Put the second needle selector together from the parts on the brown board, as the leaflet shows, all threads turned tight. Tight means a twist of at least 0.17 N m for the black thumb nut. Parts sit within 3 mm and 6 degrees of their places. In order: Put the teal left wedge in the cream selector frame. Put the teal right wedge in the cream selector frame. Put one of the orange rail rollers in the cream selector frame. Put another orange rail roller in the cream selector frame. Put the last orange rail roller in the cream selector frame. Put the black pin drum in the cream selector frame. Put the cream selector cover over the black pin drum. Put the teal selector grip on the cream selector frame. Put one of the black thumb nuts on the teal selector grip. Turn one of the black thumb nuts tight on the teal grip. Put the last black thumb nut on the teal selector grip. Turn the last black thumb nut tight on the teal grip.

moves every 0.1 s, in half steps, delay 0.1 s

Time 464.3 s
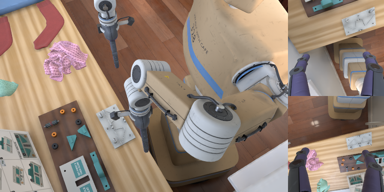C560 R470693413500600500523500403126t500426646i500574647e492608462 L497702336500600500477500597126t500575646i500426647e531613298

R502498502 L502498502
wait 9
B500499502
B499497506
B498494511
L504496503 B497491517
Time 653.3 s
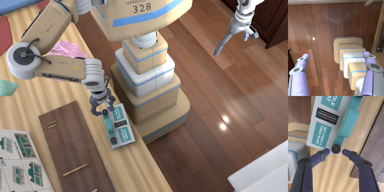C560 R456749378499600500427500431029t500477646i500522647e410655371 L587702425500600500413500450126t500575646i500426647e613613470

R500510502498438500500
hold
R502496502500496500500
hold
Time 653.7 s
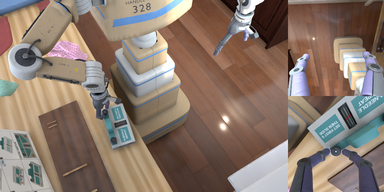C560 R456752377500600500469500405029t500477646i500522647e411655371 L586702425500600500413500450126t500575646i500426647e613613470

hold
R500498502t500506500i500494500
hold
R500498502t500506500i500494500
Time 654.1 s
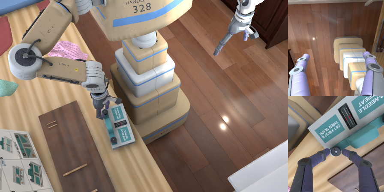C560 R456752377500600500469500405023t500480647i500520647e411655371 L587702425500600500413500450126t500575646i500426647e613613470

Rt500503499i500497499
Rt500506497i500491496
Rt500510496i500486494
Rt500511496i500484494
Ri500485495
R500496502500508500500t500511496i500486495
R500496502500546500500
R500498502500586500500
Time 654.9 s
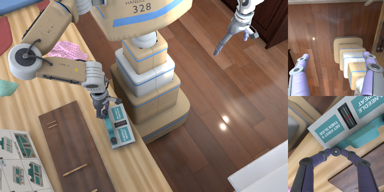C560 R456752377500600500462500407020t500482646i500518646e411656371 L587702425500600500413500450126t500575646i500426647e613613470

R500498502500604500500
R500496502500608500500
R500496502500608500500e500500500
R499496504500608502500
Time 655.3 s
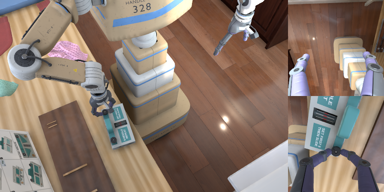C560 R456752377500600501413500451020t500482646i500518646e410657371 L587702425500600500413500450126t500575646i500426647e613613470

R499496504500608502500
R502496502500608500500
R502496502500608500500
R500496502500610500500e504496499
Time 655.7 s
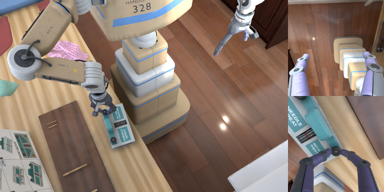C560 R456752377500600501405500530020t500482646i500518647e410657371 L587702425500600500413500450126t500575646i500426647e613613470

R500496502500610500500
R502496502500610500500
R501496504500608502500
R499496504500610502500
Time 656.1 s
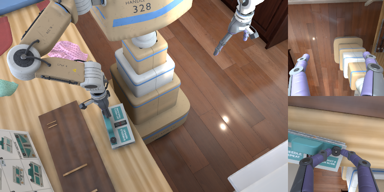C560 R456752377501600500457500590020t500482646i500518647e409658372 L586702425500600500413500450126t500575646i500426647e613613470

R502496502500608500500
R502496502500610500500
R500496502500608500500e504498499
R500496502500610500500
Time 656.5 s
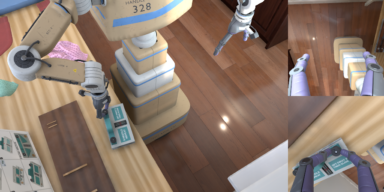C560 R456752378500600500537500593020t500482646i500518647e409659372 L586702425500600500413500450126t500575646i500426647e613613470

R502496502500608500500
R502496502500610500500
R500496500500610500500
R500496500500608500500e502498498
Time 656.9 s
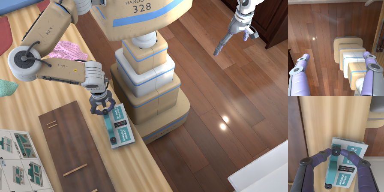C560 R456752378500600500593500536020t500482646i500518647e409659372 L586702425500600500413500450126t500575646i500426647e613613470

R502496502500608500500
R502496502500602500500
R500496502500564500500
hold
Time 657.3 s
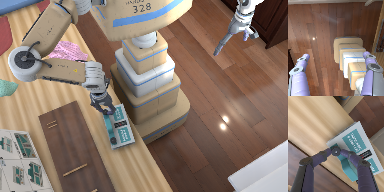C560 R456752377500600500589500454020t500482646i500518647e409660372 L586702425500600500413500450126t500575646i500426647e613613470

R499496504500504500500
hold
hold
R500494502t500508497i500489496
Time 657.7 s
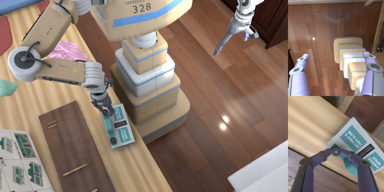C560 R456752377500600500586500449020t500482646i500518647e409660372 L586702425500600500413500450126t500575646i500426647e613613470

R500492502500492500500t500503499i500496499
R502484502500456500500t500499500i500501500
R502480502500418500500t500497500i500503500
R502484502500400500500t500496500i500503500e503486496
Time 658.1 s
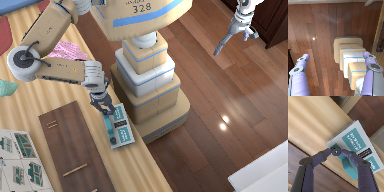C560 R456750377500600500598500480022t500481646i500520647e409659372 L586702425500600500413500450126t500575646i500426647e613613470

R502492502500398500500i500503500
R502496502500394500500
R500498502498396500500
R499498504498396500500
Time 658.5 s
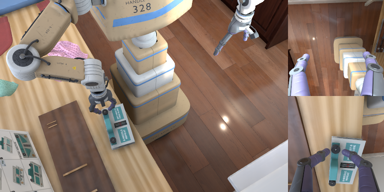C560 R456749377500600500584500554029t500477646i500522647e409658372 L587702425500600500413500450126t500575646i500426647e613613470

R499498504500396500500e502496498
R500496502500396500500
R500496502500398500500
R499498504500398500500
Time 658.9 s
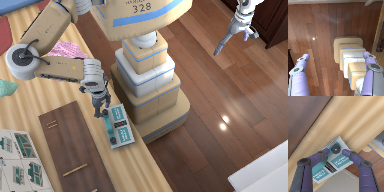C560 R456749378500600500521500598029t500477646i500522647e409657372 L587702425500600500413500450126t500575646i500426647e613613470

R500498502498396500500e505492497
R500496502498394500500
R502496502500398500500
R500496502500398500500
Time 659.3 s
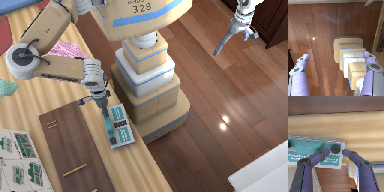C560 R456749378500600500454500589029t500477646i500522647e409656372 L586702425500600500413500450126t500575646i500426647e613613470

R500500502500396500500
R500510502498396500500
R502516502498406500500
R500512502500440500500
